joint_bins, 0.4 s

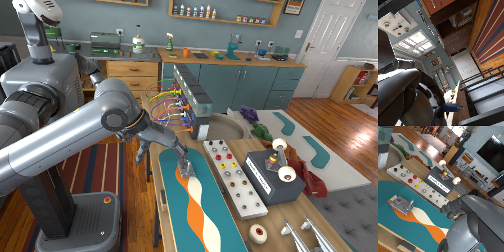R joints -22 85 49 106 -91 82 -172, 445 -420 1174, 0 0 -100, 100 0 0, 96, tips 17 -13 122, 29 106 123, 6 107 125, -18 107 121. L joints 8 73 -72 121 6 38 -57, 339 50 877, 69 -71 -14, 69 70 -17, 0, tips 16 -36 107, 24 -52 108, 6 -45 63, -14 -43 57. Torso joints 664. Base. Camera 394 -825 1570, 24 79 -56, 97 -21 12

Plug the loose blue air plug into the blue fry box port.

128 128 128 128 128 128 128 255 128 128 128 128 128 128 128 128 128 128 128 128 199 164 107 140 68 151 175 1 128 128 128 128 128 128 128 128 128 128 128 128 128 128 128 128
